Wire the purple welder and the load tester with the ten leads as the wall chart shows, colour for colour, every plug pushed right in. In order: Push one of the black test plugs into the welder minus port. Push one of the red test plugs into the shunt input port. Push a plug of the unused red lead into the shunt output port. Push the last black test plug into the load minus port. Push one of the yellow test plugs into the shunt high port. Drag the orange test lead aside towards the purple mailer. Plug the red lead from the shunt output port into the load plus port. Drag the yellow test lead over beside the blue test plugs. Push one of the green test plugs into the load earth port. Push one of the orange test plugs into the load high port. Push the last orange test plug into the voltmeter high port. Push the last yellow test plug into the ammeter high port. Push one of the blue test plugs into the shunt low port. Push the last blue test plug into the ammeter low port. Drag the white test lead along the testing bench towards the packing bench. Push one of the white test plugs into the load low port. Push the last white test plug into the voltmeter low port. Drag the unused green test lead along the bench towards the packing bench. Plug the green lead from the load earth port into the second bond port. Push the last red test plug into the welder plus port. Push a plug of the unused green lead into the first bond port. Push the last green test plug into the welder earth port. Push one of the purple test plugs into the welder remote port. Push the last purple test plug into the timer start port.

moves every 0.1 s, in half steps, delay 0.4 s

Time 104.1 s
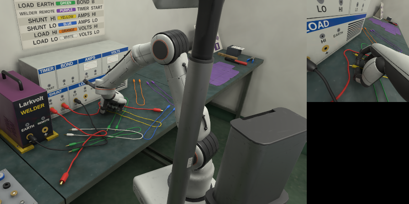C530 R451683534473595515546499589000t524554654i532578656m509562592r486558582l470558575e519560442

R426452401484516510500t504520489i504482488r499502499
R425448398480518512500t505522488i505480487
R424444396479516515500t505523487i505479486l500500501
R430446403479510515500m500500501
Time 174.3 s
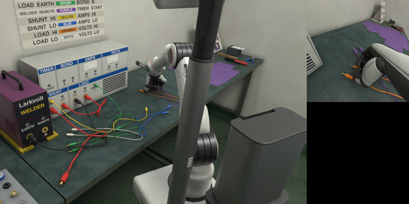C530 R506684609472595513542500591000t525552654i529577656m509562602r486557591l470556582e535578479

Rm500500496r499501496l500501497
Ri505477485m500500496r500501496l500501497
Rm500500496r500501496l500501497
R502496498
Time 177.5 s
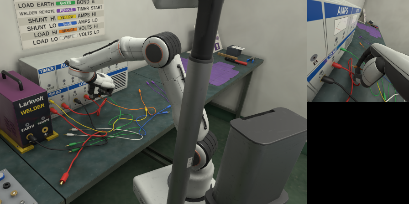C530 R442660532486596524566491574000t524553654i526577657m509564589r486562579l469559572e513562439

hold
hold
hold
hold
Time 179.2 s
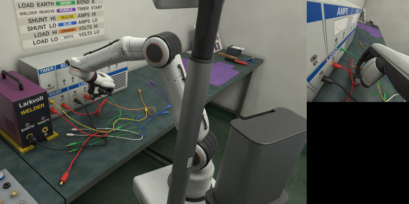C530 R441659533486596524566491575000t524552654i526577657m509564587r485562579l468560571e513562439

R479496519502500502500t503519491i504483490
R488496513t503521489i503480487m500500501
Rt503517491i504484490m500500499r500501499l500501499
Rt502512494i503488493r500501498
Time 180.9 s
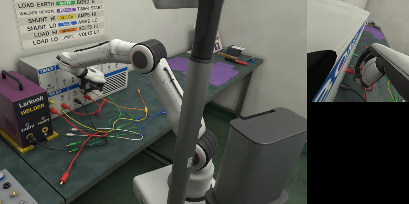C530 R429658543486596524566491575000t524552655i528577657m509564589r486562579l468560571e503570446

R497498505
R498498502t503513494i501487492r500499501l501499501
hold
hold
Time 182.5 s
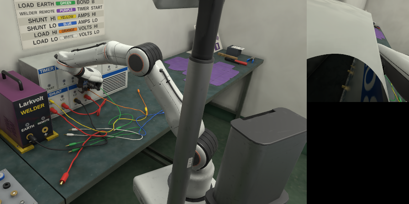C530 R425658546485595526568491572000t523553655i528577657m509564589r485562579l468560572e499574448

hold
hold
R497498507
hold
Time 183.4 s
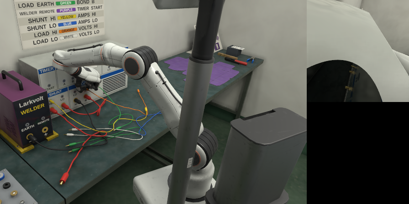C530 R423658547486595527573491568000t521553654i526577657m509564589r485562579l468560572e496578450

R505500497500494500500t501497500i500503500
R509488492t501491501i499510499m500499505r500499502l500499502
R521464481t502492500i499511499m500499508r501497508l501497506
R538452477498500500500t502496500i499507499m500499508r500498505l502495506
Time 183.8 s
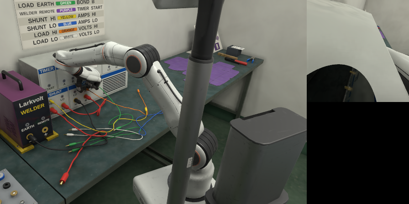C530 R423658547484595526568491573000t521552654i526579657m509564589r485562579l468560572e498575449

R557462481496504499500i500501500m500500509r500497508l501499506
R575482506490510500500t501502500m500500508r500500505l501500505
R591496542484518503500m499499507r500501505l501500505
R603506568483524506500i500499500m499500503r500500503l501499504
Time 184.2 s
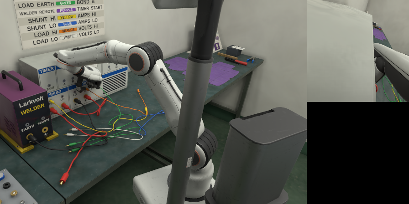C530 R424655545484595526566491575010t522544655i525588656m509563593r485560582l468558574e501572447

R608514581483526508500m500499502r500499502
R608520585490524508500m500500501r500499502
R608530585500520508500r500499502
R606536584510516506500
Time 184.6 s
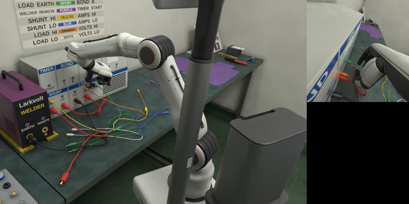C530 R440651547484597521571497570010t524545654i525589656m509562603r486559590l469556582e510566446

R604534586513510503500
R603532588512506499500
R602530586509502496500
R593538578509500494500
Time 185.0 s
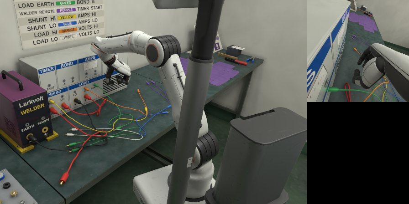C530 R462656565481597516582507556008t524545654i525589657m509562605r486558593l470555584e516568456

R570544561
R546548541505500497500
R517542523
R502530508
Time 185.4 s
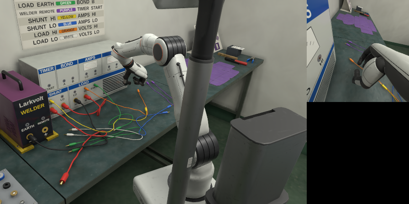C530 R485663584481595523585504553008t524545654i525589657m509562605r486557594l470555584e522570464

R496514501
hold
hold
hold
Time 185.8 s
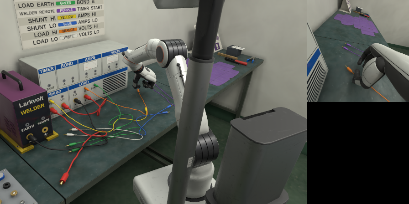C530 R496673595482595525585502553008t524545654i525589657m509562605r486557594l470555584e523574471

hold
hold
hold
hold
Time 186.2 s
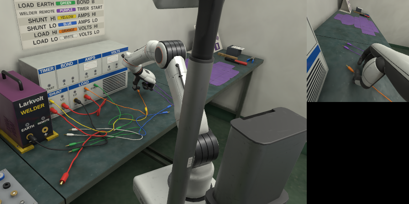C530 R495675595483595526585501553008t524545654i525589657m509562605r486557594l470555584e523575471

hold
hold
R500498498
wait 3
R493508508
R487518515500500498500
R483524518
R483520518
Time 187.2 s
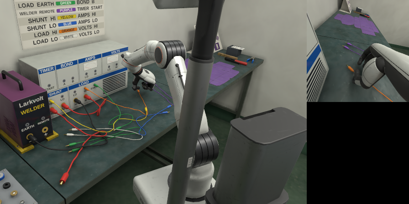C530 R495675595483595526585501553008t524545654i525589657m509562605r486557594l470555584e523575471

R490518510
R498520502
R502514500
R502510500
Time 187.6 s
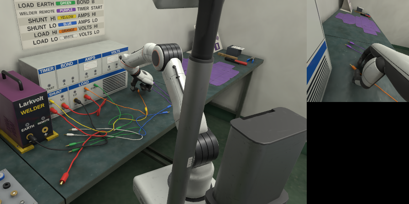C530 R492679598484595526585500553008t524545654i525589657m509562605r486557594l470555584e520579474

hold
hold
Rt500502500i500497500
R502500498t500504500i500495500
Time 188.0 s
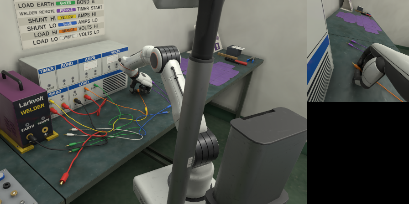C530 R491683599484595526585500553008t524545654i525589657m509562605r486557594l470555584e519582477

hold
Rt500503500i500495500
Rt500502500i501495500
Rt500502500
Rt500503500i501495500
Rt500503500i499500500
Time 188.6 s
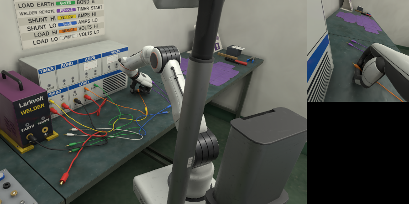C530 R491683599484595526585500553003t524548654i525585656m509562605r486557594l470555584e519582477

Rt501507497i501492496m500500498r500500498l501500499
Rt502516492i503484490m500500495r500500496l501501496
Rt503522487i505477485r500500496
Rt503520489i504481488m500500495r500500496l501501496
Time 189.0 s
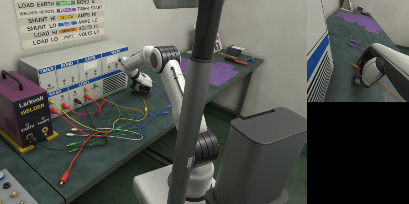C530 R491683599484595526585500553000t525550654i526581657m509562605r486557594l470555584e519582477

Rt503517492i503484491m500500496r500500496l501501497
Rt502513495i502488494m500500496r500501496l501501497
Rt502509497i501491496m500500496r500501496l500501497
Rt502509496m500500496r500501496l500501497
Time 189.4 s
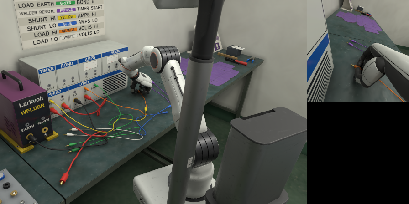C530 R491684599484595526585500553000t524553653i526578655m509562601r486557590l470556581e519583477

Rm500500496r500501496l500501497
Rm500500496r499501496l500501497
hold
Rm500501497r499502498l500501498
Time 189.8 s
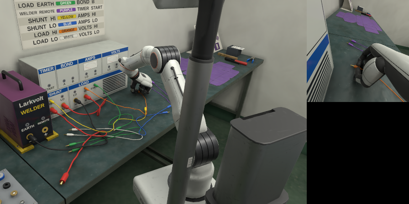C530 R491684599484595526585500553000t524553654i527578656m509562596r486558586l470558577e519582477

Rt503512494i501488494m500502498r500502498
Rt504515493i502486492
Rt504517491i503484490r500501499
Rt504518491
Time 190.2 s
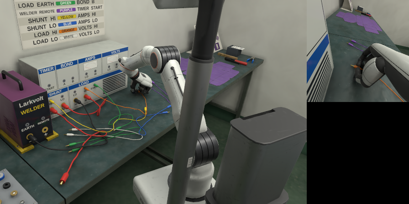C530 R491684599484595526585500553000t524553654i527578656m509562591r486559581l469559573e519583477

Rt504517491i503484491
Rt503514493i503487493m500501499r499501499l500500499
Rt503510495i502491495
R502498500
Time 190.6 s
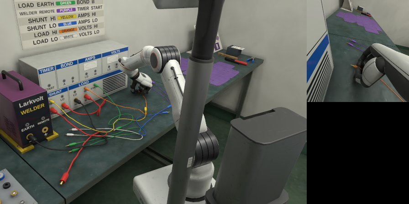C530 R491684599484595526585500553000t524553654i526578656m509564589r486561579l469560572e519583477

R504478501i501490495l501500500
R509450502500498500500i501491495
R517414502t503512494i502489494m500499501l501500501
R523392503498496502500t503510495i502491495
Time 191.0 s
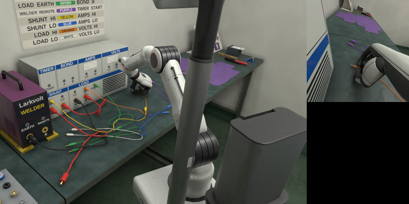C530 R491684599484595526585500553000t524553654i527578656m509565588r485561579l468560571e519583477

R525380503498496502500t502510495
R524372499498494502500
R520370496498494502500t503512494i502489494
R517370492497492503500t503513494i502488494
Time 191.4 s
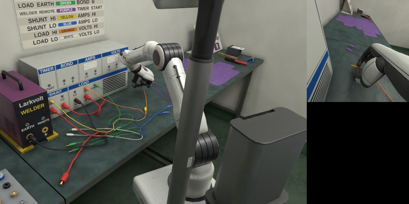C530 R493671600483595526584500554000t525553654i526578656m509564588r485561579l469560572e521579474

R510372488497492505500i502489494
R502382483497490505500t502515492i502486492
R496396480497490505500t503518491i503484490
R491418477497490505500t504520489i504482489
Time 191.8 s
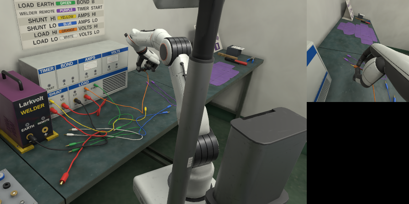C530 R498643600480595524582502558000t525553654i527578656m509564589r485561579l469560572e527571468

R487454476495490505500t504522488i505480487
R486488474493490506500t504523487i505479486
R484524475491492506500t504522488i505479487
R486552472493492504500t503518490i503483490m500501499l500500499
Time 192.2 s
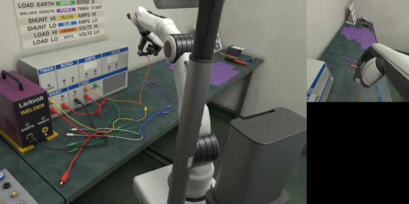C530 R497619596475595520577507563000t525553654i526578656m509564589r485561579l469560572e530567463

R481554469497490503500t503514493i503487493m500501497r500501498l500501498
R476532462501486504500t502511495i501489494l500501499
R467518452503484505500t502513493i499487492m500500499r500501499l501500500
R461518441502484508500t502516492i501485491m500500502r500500501l501499501
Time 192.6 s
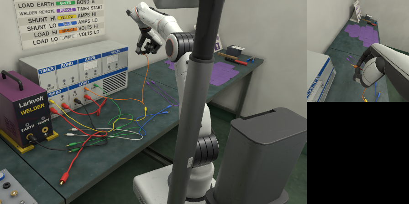C530 R494620590471595513572513568000t525553654i526578656m509564589r485561579l468560572e531565461

R461532451502486508500t503519490i504483489
R467550472500492508500t503521488i504480487l501499501
R474552493t504523487i505478486m500499501
R482538504
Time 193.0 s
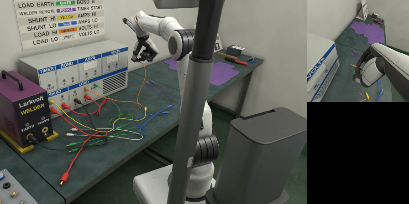C530 R487628581467594510564514575000t525553654i526578656m509565586r485562578l468560571e533560454

R493518504
Rt503520489i504481488m500500499
R502496500t503516491i503485491
Rt502512494i502489494m500501498r500501499l500501499
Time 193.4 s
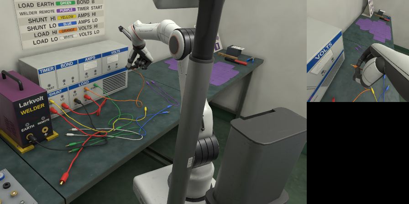C530 R480637577462592509560517578000t525553654i526578656m509564589r485562579l468559572e534559450

Rt502510495i502491495m500501499r500500499l500501500
Rm500500501l501500500
R502498498
hold
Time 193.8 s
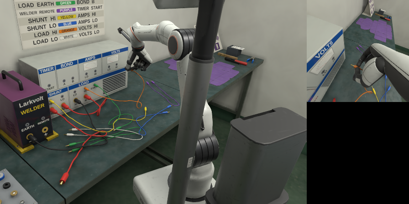C530 R479639577462592509560517578000t525553654i526578656m509564588r485562579l468559572e533559451

hold
hold
hold
hold
